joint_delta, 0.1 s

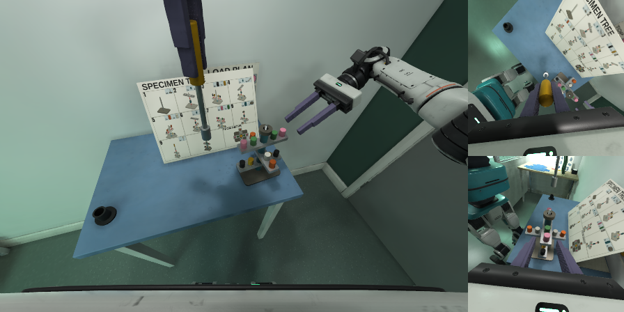R joints 85 32 -82 35 -43 105 -102, 545 -195 994, -31 76 -57, 93 38 0, 54. L joints 135 14 -105 70 -48 103 129, 444 68 1202, -1 1 -100, 96 -28 -1, 27. Torso joints 343. Base. Head 0 50. Camera 147 0 1308, 64 0 -76, 0 -100 0

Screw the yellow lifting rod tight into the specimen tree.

R501500499506497496504500 L487410505376502522494488 B500500500
